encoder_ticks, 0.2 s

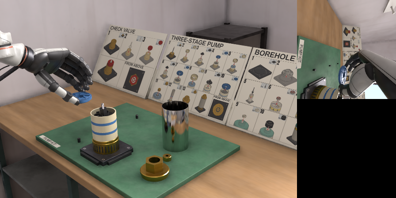R joints -45 0 128 -96 44 47, 554 242 190, 48 -50 -72, 78 63 8, 67, tips 20 23 176, 31 115 178, 6 107 177, -18 106 173, -39 109 155. Torso joints 484. Base. Camera -61 -712 594, 65 67 -36, 71 -71 -4
1541,2054,3501,952,2548,2583,67,20,23,176,31,115,178,6,107,177,-18,106,173,-39,109,155,484,0,0,2048

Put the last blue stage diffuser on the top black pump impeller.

1590,1999,3513,1001,2574,2506,51,22,39,174,30,100,177,6,106,177,-18,106,173,-39,109,155,484,0,0,2048
